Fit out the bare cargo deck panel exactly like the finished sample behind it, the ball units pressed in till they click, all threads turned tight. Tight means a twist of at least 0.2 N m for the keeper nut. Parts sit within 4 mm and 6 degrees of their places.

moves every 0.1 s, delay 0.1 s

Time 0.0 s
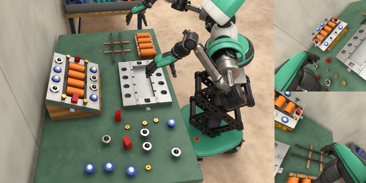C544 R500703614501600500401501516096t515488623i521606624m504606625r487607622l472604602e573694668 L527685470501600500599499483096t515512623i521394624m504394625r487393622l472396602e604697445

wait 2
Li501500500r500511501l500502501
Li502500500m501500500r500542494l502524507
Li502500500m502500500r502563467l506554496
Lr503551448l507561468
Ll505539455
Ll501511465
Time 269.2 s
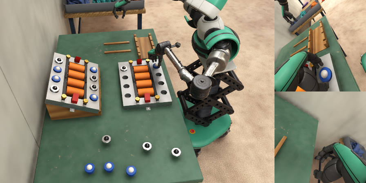C544 R468729687500600500401500516027t514525624i524568626m506567626r490540565l479539559e571695714 L532749573500600500536500407044t516484624i524425626m506425626r490460561l479461556e577711476

Lt500487498i499506499m500506498r500500502
L501500500501500500500t500501500i500502500m500502500r500500501
Lt500501500i500501500m500501500
L500501500t501484496i499510498m499509498r500499499l500499499
L500502500t500500501i500502500m500502500r500499500l500500501
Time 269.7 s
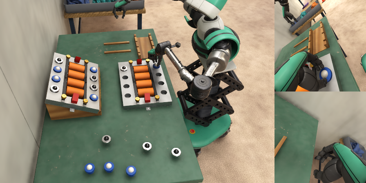C544 R468729687500600500401500516027t514525624i524568626m506567626r490540565l479539559e571695714 L532749573500600501536500407027t515474624i524433625m506432625r490460566l479461559e578711476

L500503500t500493499i500504499m500504499l501500500
L500504500t499508502i501496501m500496501r500500501l500500501
L500506500
L500508500i500497501m500497501
L501511500t500504501
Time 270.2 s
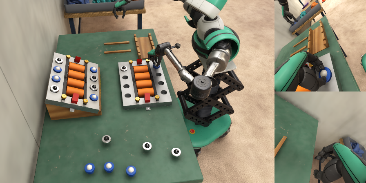C544 R468729687500600500401500516027t514525624i524568626m506567626r490540565l479539559e571695714 L532751573500600501536501407020t515470624i524436625m506434625r490459566l478461560e578712476

L500515499t500504501i500497501
L500518499t500504501i500496501
L500518499t500505501
L498501500500500500500t500506502i501495501
Li501494501
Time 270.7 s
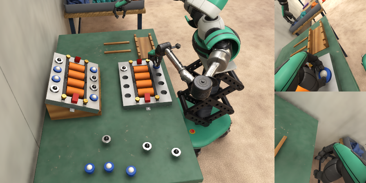C544 R469729687500600500401500516027t514525624i524568626m506567626r490540565l479539559e571695714 L532751574499600501536501407021t515471623i523436625m506434625r490459566l478461560e578712476

L498501500t500506502
Lt501500500i500501500
Lt500499500
Lt500500499i500501500m500499500
L502497499500500499500t500504499i500496500m500495500
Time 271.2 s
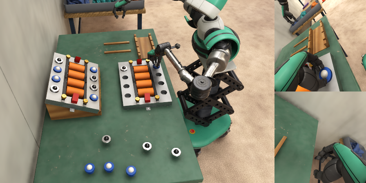C544 R468729687500600500401500516027t514525624i524568626m506567626r490540565l479539559e571695714 L531751574499600501536501407027t515474625i524433626m506433625r490459566l478461560e577712476

L504493498t501505499m500494500
L503492499m500496500
Lt500501500m500499500
L500498500m500501500
Lt500499501i500503500
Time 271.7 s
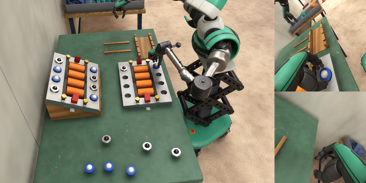C544 R468729687500600500401500516027t514525624i524568626m506567626r490540565l479539559e571695714 L532749573500600501536501407036t515479624i524429626m506428625r490459566l478461560e578711476

Lt500495500i500505500m500505500
Lt500495500
Lt500498500m500501500
Lt501485497i499509498m500506498r500500498l501500498
Lt500498500i500501500m500502500r500501500l501500500
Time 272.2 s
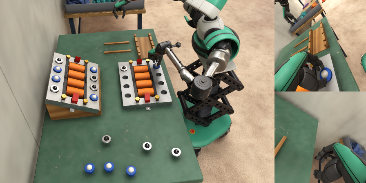C544 R468729687500600500401500516027t514525624i524568626m506567626r490540565l479539559e571695714 L532749573500600501536501407027t515474624i524434626m506432625r490459566l478461560e578711476

Lt501489497i499505498m500506498r500500499l501500499
L500504500t499506501i500496501m500498501r500500501l500500501
L500510500m500498501
L500513500
L500512500
